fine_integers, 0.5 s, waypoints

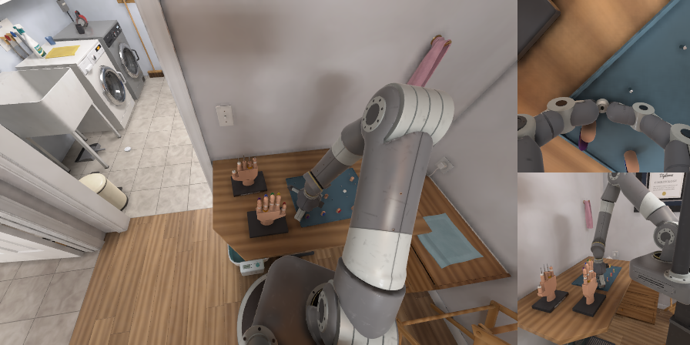R 454 112 20, 2 -1 -100, 96 -28 2, 7, tips 0 -18 158, 30 119 162, 0 13 160, -30 118 162. Base. Head 20 54. Camera 9 182 879, 55 20 -81, 34 -94 0
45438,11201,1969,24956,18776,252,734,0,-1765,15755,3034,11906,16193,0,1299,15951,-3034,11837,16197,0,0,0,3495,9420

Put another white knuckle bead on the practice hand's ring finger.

45421,11191,9616,24955,18780,268,0,0,-1464,15598,3034,10659,17101,0,976,15793,-3034,10307,17220,1,-1,-4,3493,9419
